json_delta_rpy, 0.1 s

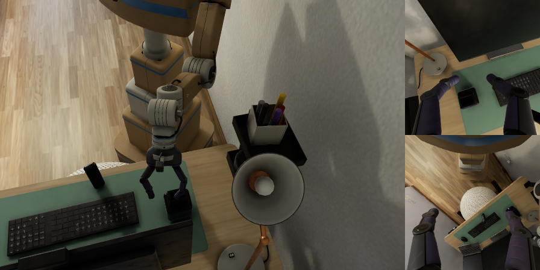R 284 17 579, 0 0 -100, 0 100 0, 126, tips 0 -74 146, 0 74 147. L 611 461 292, 49 28 -83, 49 -87 -1, 52, tips 0 35 146, 0 -34 147. Camera 882 698 1106, -50 -25 -83, -50 86 4

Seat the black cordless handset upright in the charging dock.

{"left": {"position": {"x": -1.9, "y": -20.4, "z": -7.1}, "rotation": {"roll": -0.2, "pitch": 0.6, "yaw": -3.5}, "grip": 0.45}}
